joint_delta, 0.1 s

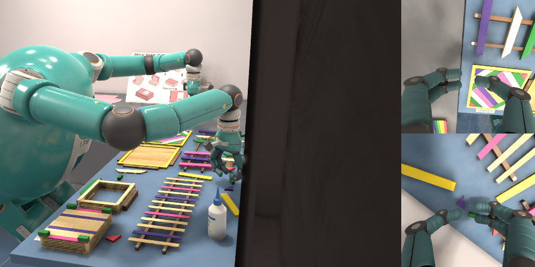R joints 95 55 -58 79 81 -94 -86, 605 -210 834, 1 1 -100, -63 78 0, 20, tips 0 -19 129, 12 18 130, -12 18 130. L joints 82 73 -42 106 -92 102 -47, 500 275 878, -1 0 -100, -14 -99 0, 20, tips 0 19 129, 12 -18 131, -12 -18 131. Torso joints 387. Base. Camera 522 -1040 1272, 1 94 -34, 100 -1 0

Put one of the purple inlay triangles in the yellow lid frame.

R499500500500500501500501t500500500i500500500m500500500 L539438471426468504486500t500501500i500500500m500500500 B500500500
